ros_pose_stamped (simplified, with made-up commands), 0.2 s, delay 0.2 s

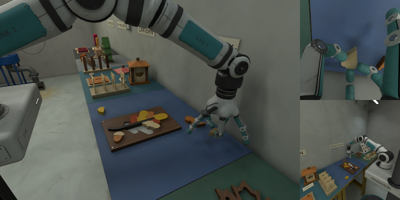R 740 -135 52, 0 0 -100, 64 76 0, 27, tips 0 -21 133, 96 -31 142, 13 17 133, -13 18 133, -94 -31 143. Base. Camera 330 -461 439, 35 80 -48, 92 -40 -1
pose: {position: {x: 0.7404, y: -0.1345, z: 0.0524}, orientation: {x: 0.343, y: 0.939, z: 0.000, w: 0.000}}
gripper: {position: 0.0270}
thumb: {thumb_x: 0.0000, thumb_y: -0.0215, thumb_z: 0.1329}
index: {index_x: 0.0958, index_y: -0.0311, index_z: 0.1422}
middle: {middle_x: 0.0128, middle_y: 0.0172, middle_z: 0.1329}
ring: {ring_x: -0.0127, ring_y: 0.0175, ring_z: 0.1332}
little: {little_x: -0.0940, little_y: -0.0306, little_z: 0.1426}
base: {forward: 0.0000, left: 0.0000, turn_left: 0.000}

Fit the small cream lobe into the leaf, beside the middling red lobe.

pose: {position: {x: 0.6644, y: -0.0719, z: 0.0617}, orientation: {x: 0.253, y: 0.967, z: 0.000, w: 0.002}}
gripper: {position: 0.0120}
thumb: {thumb_x: 0.0000, thumb_y: -0.0170, thumb_z: 0.1300}
index: {index_x: 0.0953, index_y: -0.0310, index_z: 0.1425}
middle: {middle_x: 0.0106, middle_y: 0.0143, middle_z: 0.1301}
ring: {ring_x: -0.0097, ring_y: 0.0136, ring_z: 0.1304}
little: {little_x: -0.0929, little_y: -0.0305, little_z: 0.1429}
base: {forward: -0.0001, left: 0.0001, turn_left: 0.000}
